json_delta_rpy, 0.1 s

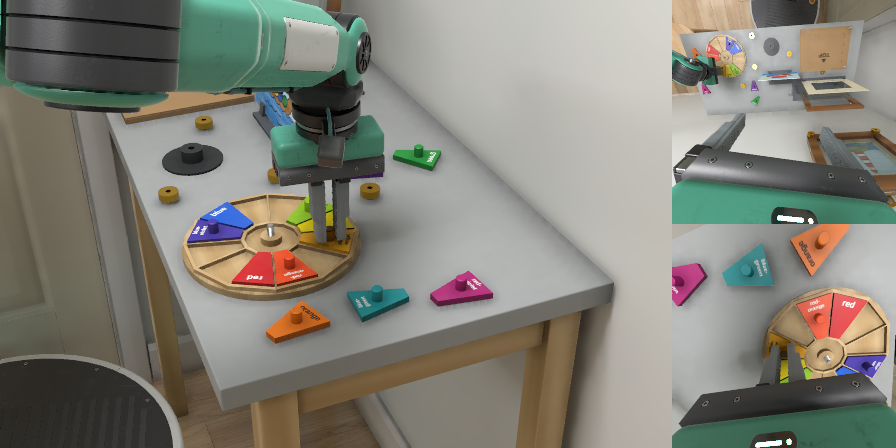R 513 -243 832, 0 0 -100, -99 -11 0, 11. L 516 86 1308, 0 0 -100, 0 100 0, 110. Camera 425 -1093 1383, 9 84 -54, 99 -13 -2

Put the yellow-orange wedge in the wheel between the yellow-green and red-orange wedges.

{"right": {"grip": 0.21}}
